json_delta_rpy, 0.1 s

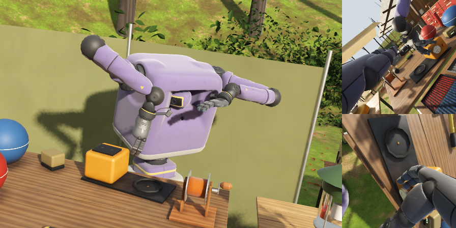R 378 -342 119, -61 8 -79, 62 -58 -53, 83, tips 17 -11 104, 26 89 107, 7 89 107. L 416 -40 205, 17 -42 -89, -34 82 -46, 26, tips 51 -88 63, 26 -130 84, 7 -130 84. Camera 1522 -1033 617, -78 57 -27, 56 82 12

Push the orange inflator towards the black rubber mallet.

{"right": {"position": {"x": 3.4, "y": -8.1, "z": 0.3}, "middle": {"middle_x": 0.0, "middle_y": 1.0, "middle_z": 0.0}}}
